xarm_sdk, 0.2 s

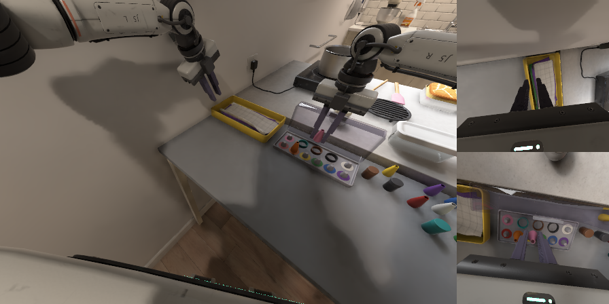R 572 -218 82, -1 0 -100, -50 -87 0, 25. L 678 158 141, 39 -19 -90, 77 -46 43, 20. Base. Head 10 48. Camera 148 14 424, 66 12 -74, 17 -98 0
right.set_servo_cartesian([572.0, -217.6, 82.4, 179.8, 0.7, -30.0])
right.set_gripper_position(163)
left.set_servo_cartesian([678.5, 158.5, 141.1, 154.2, -1.9, 60.1])
left.set_gripper_position(134)
base.move(0.0, 0.0, 0.0)
head.move(10.0, 48.0)

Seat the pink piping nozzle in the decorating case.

right.set_servo_cartesian([598.8, -186.4, 81.4, 180.0, 0.3, -30.0])
right.set_gripper_position(145)
